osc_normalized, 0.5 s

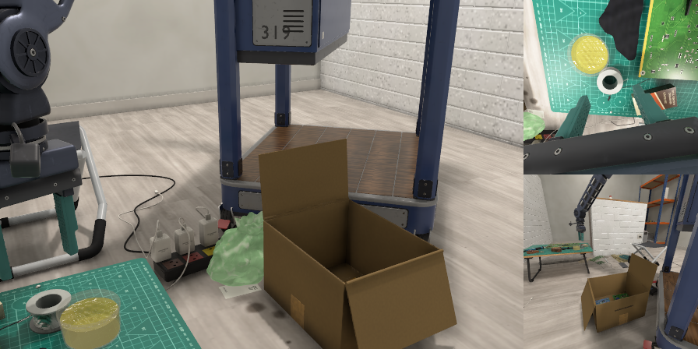R 1031 -194 350, 2 4 -100, 88 -47 0, 64. Camera 1431 196 633, -89 -27 -35, -29 96 -1

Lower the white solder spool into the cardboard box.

[0.009, 0.026, -0.237, 0.000, 0.000, 0.000, -0.17]
